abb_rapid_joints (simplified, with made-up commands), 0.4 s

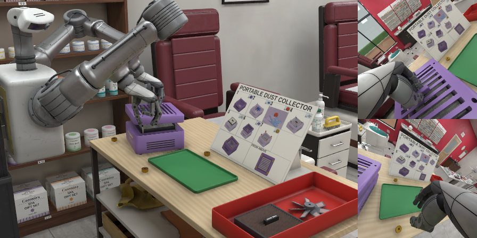R joints 124 52 -102 134 -92 88 -40, 419 -140 193, 0 0 -100, 78 -63 0, 29, tips 15 28 134, 26 73 135, 7 73 135, -11 44 71. L joints 109 58 -98 112 -105 54 -112, 576 76 175, 0 0 -100, -95 30 0, 6, tips 16 -38 133, 26 -61 136, 7 -60 135, -11 -47 60. Torso joints 645. Base. Camera -277 -1427 669, 52 80 -31, 84 -55 -1
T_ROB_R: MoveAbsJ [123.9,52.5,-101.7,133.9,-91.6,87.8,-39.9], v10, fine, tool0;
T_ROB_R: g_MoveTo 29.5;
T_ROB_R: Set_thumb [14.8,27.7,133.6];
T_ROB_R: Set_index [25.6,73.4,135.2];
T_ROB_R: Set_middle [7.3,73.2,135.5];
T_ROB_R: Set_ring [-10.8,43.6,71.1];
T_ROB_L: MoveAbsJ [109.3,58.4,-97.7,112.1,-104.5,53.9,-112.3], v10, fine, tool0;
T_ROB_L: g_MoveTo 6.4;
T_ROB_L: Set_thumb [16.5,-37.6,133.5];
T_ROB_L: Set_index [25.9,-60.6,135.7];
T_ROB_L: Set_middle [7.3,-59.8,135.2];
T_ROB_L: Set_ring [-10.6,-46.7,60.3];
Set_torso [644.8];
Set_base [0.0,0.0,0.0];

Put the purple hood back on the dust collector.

T_ROB_R: g_MoveTo 29.3;
T_ROB_R: Set_thumb [15.1,27.6,133.5];
T_ROB_R: Set_index [25.6,73.5,135.2];
T_ROB_R: Set_middle [7.3,73.3,135.4];
T_ROB_R: Set_ring [-10.7,43.7,70.5];
T_ROB_L: MoveAbsJ [108.5,58.0,-97.9,112.4,-106.0,53.7,-111.1], v30, fine, tool0;
T_ROB_L: g_MoveTo 0.0;
T_ROB_L: Set_thumb [12.5,-60.7,124.6];
T_ROB_L: Set_index [23.9,-48.9,131.3];
T_ROB_L: Set_middle [5.8,-47.3,128.7];
T_ROB_L: Set_ring [-10.6,-46.8,60.3];
Set_base [0.0,0.1,0.0];
